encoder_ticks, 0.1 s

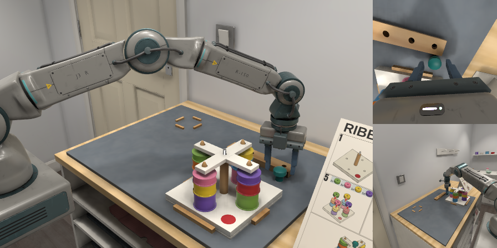R joints 27 68 -19 48 17 66 -62, 632 -401 52, -1 -2 -100, 34 -94 1, 56. Torso joints 574. Base. Camera -144 -839 597, 63 65 -43, 71 -71 -3
2360,2823,1836,2591,2247,2802,1345,56,574,0,0,2048

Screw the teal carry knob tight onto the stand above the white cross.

2361,2834,1838,2589,2247,2792,1346,56,574,0,0,2048
